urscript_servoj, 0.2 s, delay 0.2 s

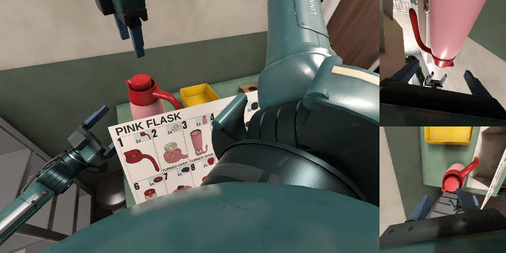R joints 134 56 -108 106 -77 98 150, 443 -294 387, 23 -13 -97, -94 22 -25, 65. L joints 59 11 -92 73 24 43 38, 442 -179 212, -4 -95 32, 100 -3 3, 110. Torso joints 416. Base. Head -51 48. Camera 78 -61 542, 42 -52 -75, -78 -62 0
servoj([2.3358, 0.9803, -1.8853, 1.8510, -1.3425, 1.7147, 2.6205]) # right
rq_move(105) # right
servoj([1.0372, 0.1989, -1.5971, 1.2676, 0.4206, 0.7564, 0.6619]) # left
rq_move(0) # left
set_torso([0.416])
set_base([0.000, 0.000, 0.0000])
set_head([-0.8967, 0.8430])

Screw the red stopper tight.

servoj([2.3344, 0.9783, -1.8853, 1.8494, -1.3412, 1.7148, 2.6202]) # right
servoj([0.9581, 0.2283, -1.5357, 1.2376, 0.4139, 0.9408, 0.5949]) # left
set_base([0.000, 0.000, -0.0003])
